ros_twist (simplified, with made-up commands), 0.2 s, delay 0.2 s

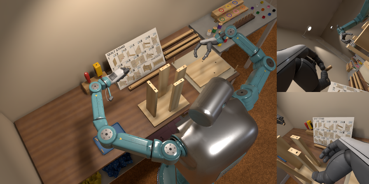R 426 -291 1191, -37 72 -58, 93 26 -27, 38, tips 15 20 124, 21 74 125, 4 73 125. L 579 140 1195, 24 -72 -65, 4 68 -73, 0, tips 18 -37 106, 20 -54 108, 7 -45 63. Base. Camera -164 540 2397, 43 -27 -86, -57 -82 -2

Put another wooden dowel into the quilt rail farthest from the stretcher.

right_twist: {linear: {x: 0.000, y: 0.000, z: 0.000}, angular: {x: 0.00, y: 0.00, z: 0.00}}
right_gripper: {position: 0.038}
right_thumb: {thumb_x: 0.000, thumb_y: 0.000, thumb_z: 0.000}
right_index: {index_x: 0.000, index_y: 0.000, index_z: 0.000}
right_middle: {middle_x: 0.000, middle_y: 0.000, middle_z: 0.000}
left_twist: {linear: {x: -0.055, y: -0.224, z: 0.001}, angular: {x: 0.14, y: -0.82, z: -0.48}}
left_gripper: {position: 0.000}
left_thumb: {thumb_x: 0.000, thumb_y: 0.000, thumb_z: 0.000}
left_index: {index_x: 0.000, index_y: 0.000, index_z: 0.000}
left_middle: {middle_x: 0.000, middle_y: 0.000, middle_z: 0.000}
cmd_vel: {linear: {x: 0.000, y: 0.000}, angular: {z: 0.00}}
